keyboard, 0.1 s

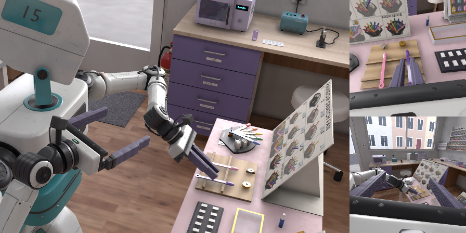R -66 612 905, 61 7 79, 78 12 -62, 128. L 210 915 1133, 76 62 -20, -25 0 -97, 16. Base. Camera 963, 5 53 84, 100 -9 0

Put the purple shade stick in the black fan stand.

L> f4
